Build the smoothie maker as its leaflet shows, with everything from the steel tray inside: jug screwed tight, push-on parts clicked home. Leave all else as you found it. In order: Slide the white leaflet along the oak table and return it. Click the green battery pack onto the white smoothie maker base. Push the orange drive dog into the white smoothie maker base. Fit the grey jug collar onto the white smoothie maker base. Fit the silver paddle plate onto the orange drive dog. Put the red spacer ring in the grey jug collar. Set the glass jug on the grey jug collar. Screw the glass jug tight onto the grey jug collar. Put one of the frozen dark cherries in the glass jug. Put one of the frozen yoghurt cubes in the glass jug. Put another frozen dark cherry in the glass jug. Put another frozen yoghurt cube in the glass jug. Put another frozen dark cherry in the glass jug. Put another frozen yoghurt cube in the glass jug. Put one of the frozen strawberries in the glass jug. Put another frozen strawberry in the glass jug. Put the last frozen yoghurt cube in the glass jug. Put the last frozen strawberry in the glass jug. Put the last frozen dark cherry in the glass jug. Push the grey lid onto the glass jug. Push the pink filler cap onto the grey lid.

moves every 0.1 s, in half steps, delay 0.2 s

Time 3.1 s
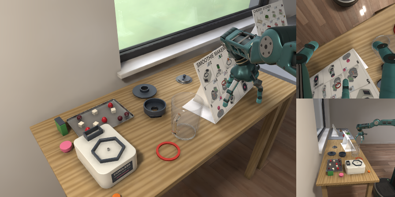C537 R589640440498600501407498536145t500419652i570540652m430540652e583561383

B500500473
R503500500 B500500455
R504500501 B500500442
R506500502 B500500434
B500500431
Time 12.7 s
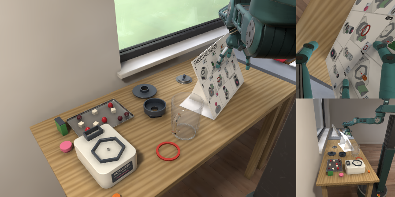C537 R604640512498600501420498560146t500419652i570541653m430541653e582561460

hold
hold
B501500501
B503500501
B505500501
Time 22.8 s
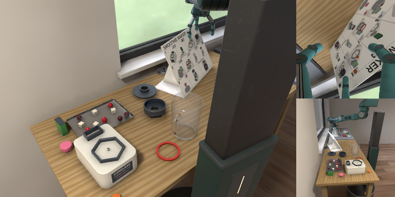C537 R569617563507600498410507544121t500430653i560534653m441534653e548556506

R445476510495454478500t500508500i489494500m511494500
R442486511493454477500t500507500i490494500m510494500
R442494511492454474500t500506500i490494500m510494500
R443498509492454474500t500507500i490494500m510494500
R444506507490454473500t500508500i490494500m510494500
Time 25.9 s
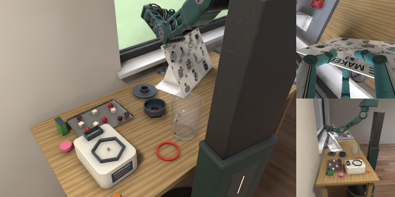C537 R546622562561579510435557449050t500467653i529516652m471517652e523590485

hold
Rt500505500i496498500m504498500
Rt500505500i496498500m504498500
Rt500505500i496498500m504498500
Rt500505500i496498500m504498500
Rt500505500i496498500m504498500
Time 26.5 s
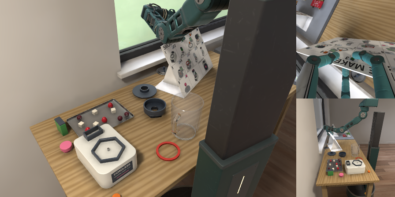C537 R546622562561579510435557449037t500475653i524514652m476514652e523590485

Rt500505500i496498500m504498500
Rt500505500i496498500m504498500
Rt500505500i496497500m504498500
Rt500505500i496497500m504498500
Rt500505500i496497500m504498500
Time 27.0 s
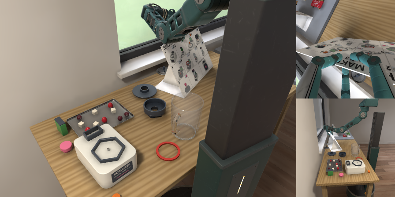C537 R546622562561579510435557449024t500483653i518511652m481511652e523590485

Rt500505500i495497500m504498500
Rt500505500i495497500m504498500
Rt500506500i495497500m501500500
Rt500506500i495497500
Ri495497500
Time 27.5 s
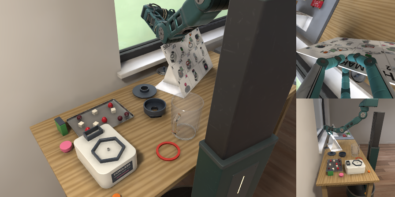C537 R546622562561579510435557449010t500490653i512507653m486508653e523590485

Ri495497500
Rt500503498i496498497m504498498
Rt500505497i495497496m506497497
Rt500506497i494497496m506496498
Rt500509496i490494494m509495496
Rt500515492i482490489m517490491
Rt500514492i483490489m515491491
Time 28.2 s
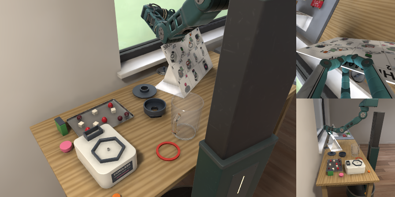C537 R546623562561579510435557449002t500496653i508505653m488507652e523590485

R501498498
R506496492t500515491i483490488m515491490
R513496482t500517489i479488485m519489487
R522496471500502500500t500520488i477486483m521488485
R530498459500504500500
R541498444500506500500
R550502435498506499500t500522486i474485480m523486483
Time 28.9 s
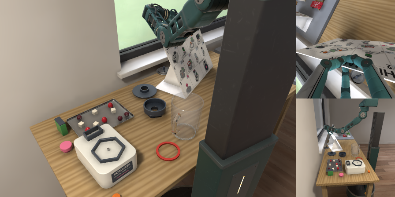C537 R549622559561579510435557449000t500496652i507504652m490506651e525594482

R558502428498506499500t500524483i471484476m526485480
R562502423498508499500t500526481i469482473m528484477
R561502420500508500500
R561502420498508499500m528484477
R561502420498508499500
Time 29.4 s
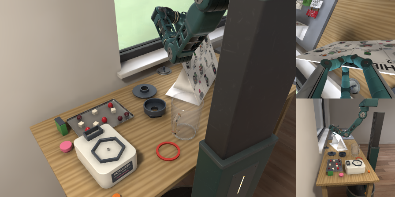C537 R561621542561579507432556453000t500496652i507504652m490506651e533607469

R561500420498508499500
R557500425499508497500
R552500431499508497500
R544500443500506500500t500524484i472484476m526485480
R537500453500506500500t500519488i477487483m520488486
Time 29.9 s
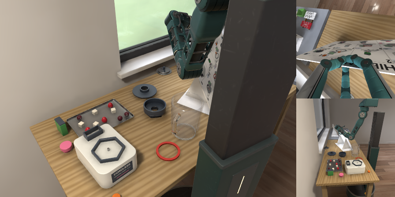C537 R577621521561579503430556457000t500496652i507504652m490506651e541616454

R527500466
R517500477t500520487i476486481m522488485
R509502491498502499500t500519488i477487483m520488486
R503504497t500515491i482490487m516491490
R500504500500500500500t500505497i494496496m506497497
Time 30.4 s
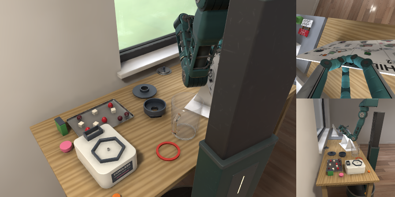C537 R585622510562579501428557460000t500496652i507504652m490506651e544619446

Rt500499500i501500500m499500500
Rt500499500
Rt500498500i501501500m499501500
Rt500498499i501501499m499501499
Rt500493500i504502500m495503500
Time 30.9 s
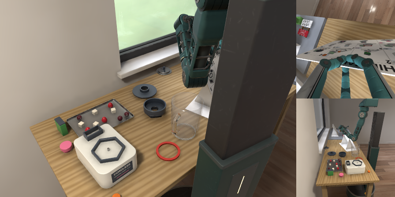C537 R586622510562579501428557460003t500494653i508505653m488507652e544619445

Rt500487500i509505500m489507500
Rt500483500i513507500m482510500
Rt500487500m483510500
Rm492505501
Rt500497500m501499501
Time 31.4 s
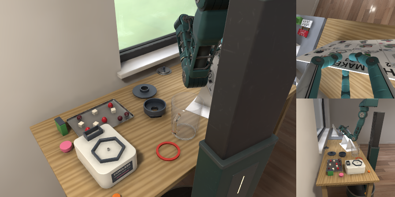C537 R586622509562579500428557460031t500479653i518510652m475515652e544619445

Rm506497501
Rm507496500
Rm506497500
hold
hold
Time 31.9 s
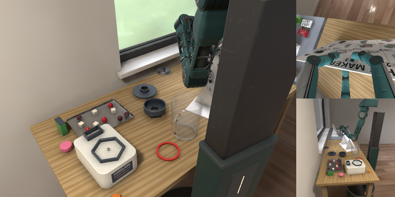C537 R586622510562579500428557460038t500474653i523513652m475515653e544619445

hold
R494494504
R490484508
R483472512
R481464513
R478456514
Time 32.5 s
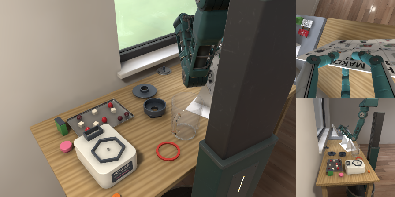C537 R585621510562579501428557460036t500474653i523513652m477513653e544619447

R474456512499498502500
R455470497497484512500
R433490478493470525500t500497500i502501500m498501500
R409510462489458537500t500496500i504502500m496502500
R395522456487452542500
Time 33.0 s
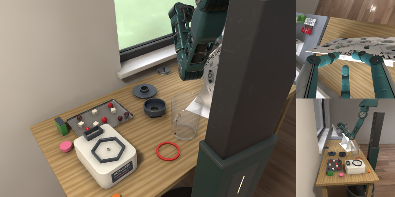C537 R578611513559581503428554456036t500474653i523513652m477513653e541616454

R387532454487450542500
R386538456487452538500
R385542458488450532500
R383542457489450524500
R382540454487452518500
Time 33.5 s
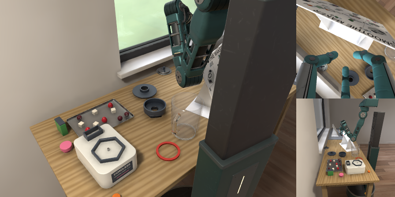C537 R550617502525596511440525424044t500470653i526515652m474515653e538619445

R382538454486454516500
R380536454486454511500
R380534454488456508500t500497500i502501500m498501500
R380534454490456507500t500495500i504502500m496502500
R381534452492456507500t500496500
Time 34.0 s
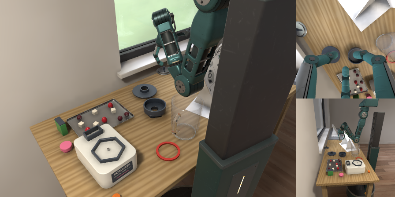C537 R518627491507600507476508403045t500470653i526515652m474515653e537621435

R381534452493456506500
R379534451494456504500
R379534451496456505500
R379534451496456505500
R380534449498456504500
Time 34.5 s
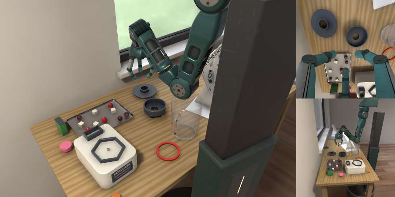C537 R487636478502600502516501401053t500465653i530517652m470517653e532621432

R380532449498456504500
R380532449498458504500
R380534449498458504500t500497500i502501500m498501500
R380534449499458506500t500496500i504502500m496502500
R381534447499458506500t500496500
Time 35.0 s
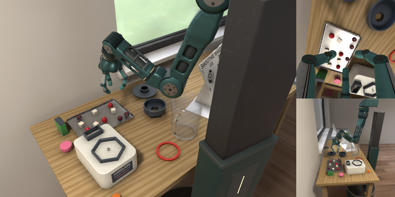C537 R456644464501600500554500416053t500465653i530517652m470517653e520618431

R381532447499458506500
R381532447500458509500
R383532448499460513500
R388534451499462513500
R399532456500466515500
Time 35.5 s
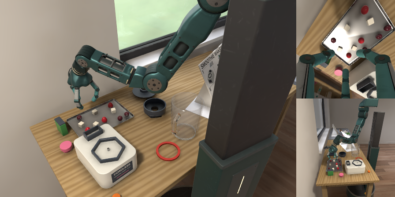C537 R428652452498600500579501439062t500461653i534519653m466519653e504611429

R414530462500470515500
R439522474499480511500
R463514485500488509500
R485508495
hold
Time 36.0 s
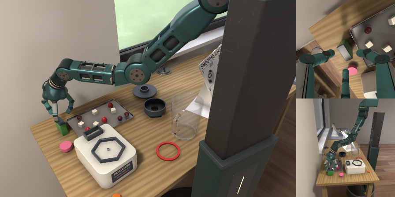C537 R401660439489599497594510467062t500461653i534520653m466520653e490600428

hold
hold
hold
hold
R499500502
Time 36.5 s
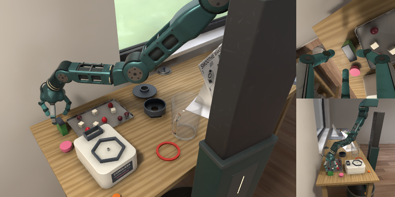C537 R399661439486599497594512469062t500461653i534520653m466520653e489600428

R497500501
hold
R500500500
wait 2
R503512499
R504526500
R504534500501502498500
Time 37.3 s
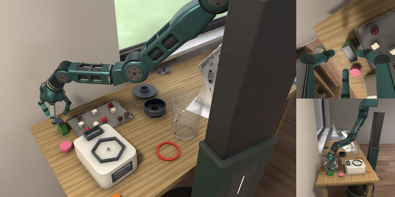C537 R399662439486599497594512469062t500461653i534520653m466520653e489599428

R500532500
R499532497
R500530500t500503500i497499500m503498500
R500522500t500509500i493496500m508496500
R500514500t500512500i489494500m511494500
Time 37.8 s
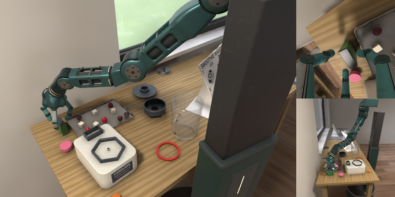C537 R399670439487599497594511468062t500461653i534520653m466520653e487598428

R500508500t500512500i489494500m511494500
Rt500511500i489494500m510494500
Rt500504499i495497498m505497498
Rt500506497i491495496m508495496
Rt500510495i486492493m512493493
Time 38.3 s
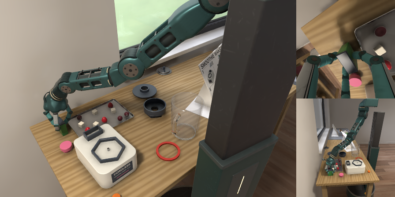C537 R399673439487599497594511468038t500473653i524514653m477513653e485596428

Rt500508496i488493494m510495495
Ri489494495
Rt500505498
Rm507496497
hold
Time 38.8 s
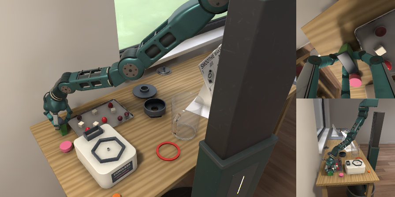C537 R399673439487599497594511468031t500478651i524514653m481511651e485596428

hold
hold
hold
R501496498
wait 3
R502490501
R502476501
R503458499498506499500
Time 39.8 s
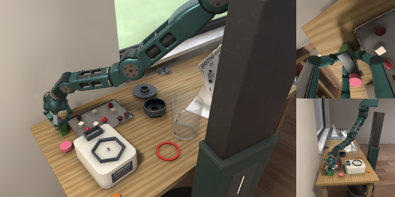C537 R399673438487599497594511468031t500478651i524514652m481511651e486596428

R508442497498516495500
R515444491498538490500t500506498i487492494m509495496
R521462488498560486500t500507497i485491493m510494495
R525476485498576486500t500508496i484490492m512493494
R528484482497582488500
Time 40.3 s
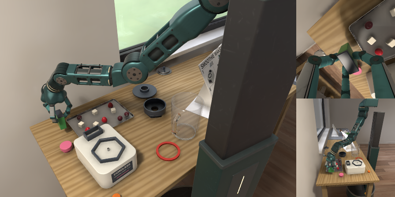C537 R402662437491600498587507451031t500478651i524514652m481511651e488599426

R531492481496586489500
R530494483497588492500
R530496483498590495500
R530496483498590499500
R529498480497590501500
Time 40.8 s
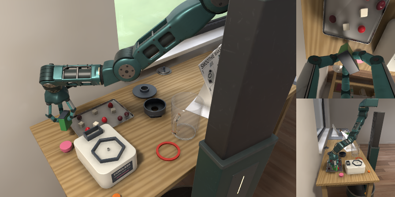C537 R408659433498600498537499407029t500480650i524514652m482510650e482592420

R529498480496590500500
R526498481495590502500
R524498482494590504500
R521500483493588506500
R517502482493590506500
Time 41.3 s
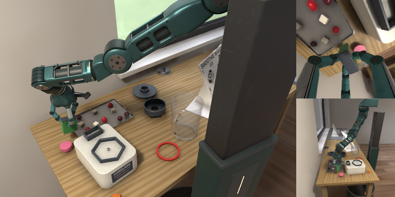C537 R416659428493600497450494414029t500480650i524514652m482510650e475583418

R513502482491590505500
R508500482491588505500
R506500483492588503500
R502498481490588502500
R501494483490588498500
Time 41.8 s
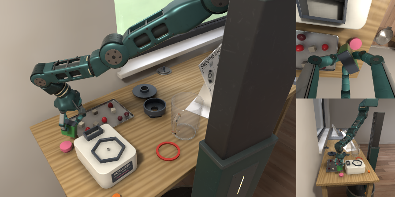C537 R419660423486599500404486477029t500480650i524514652m482510650e473580420

R501490483491588496500
R499482482493588492500
R503480484492588490500
R502476486493586492500
R507474485494582493500
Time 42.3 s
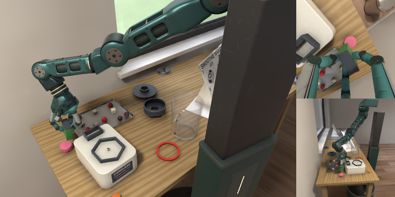C537 R419658418490599503413490548029t500480650i524514652m483510650e473580424

R515466487494576493500
R524460487494570495500
R538456489495566497500
R550454488494562499500
R560454488494558499500
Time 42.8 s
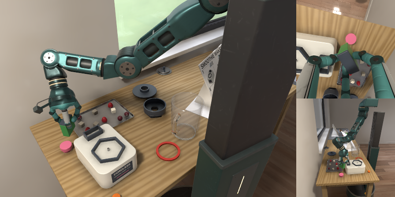C537 R423649414499600501471499596029t500480650i524514652m483510650e483594426

R569460488494556499500
R572478492491550500500
R568498492489542499500
R551508495492532498500
R530510496496520498500
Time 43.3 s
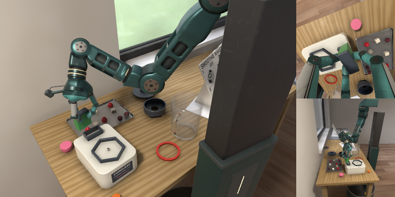C537 R440640411498600495521506598029t500480650i524514652m483510650e502610426

R513506500
hold
hold
hold
hold
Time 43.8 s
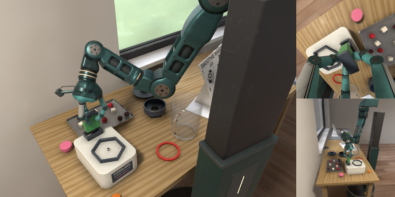C537 R446642410498600492533508594029t500480650i524514652m483510650e512615425

R502500501
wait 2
R500500500
hold
Rt500506498
R498502499503500499500
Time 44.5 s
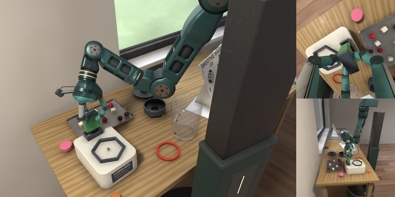C537 R446642410498600492533508594029t500480650i524514652m483510650e512615426

R497510497509500500500m511494495
R496514494510500498500m511494495
R498518495t500507497
R498518499502500501500m510494495
R502518501
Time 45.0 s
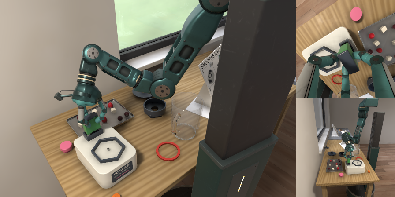C537 R445645410499600497533503594029t500480650i524514652m483510650e512615424

R502514501
R500512500
R500510500
hold
Ri483490492
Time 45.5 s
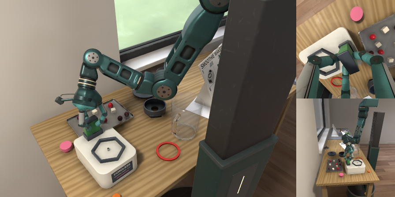C537 R445648410499600497533503595028t500480650i524514652m483510650e513615424

hold
hold
R502508501m510495495
R502518501
R500522500
